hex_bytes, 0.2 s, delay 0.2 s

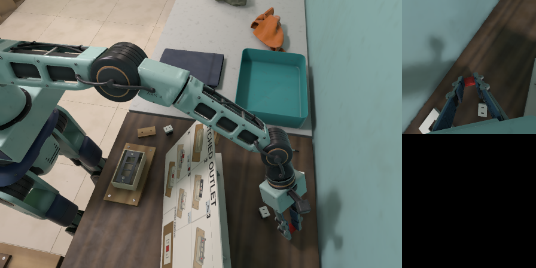R 239 738 185, 29 88 -38, -80 1 -60, 28. Base. Camera 1601, -1 83 55, 100 1 0

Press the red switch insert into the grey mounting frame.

8728525D47DC7F2842DE7800800800
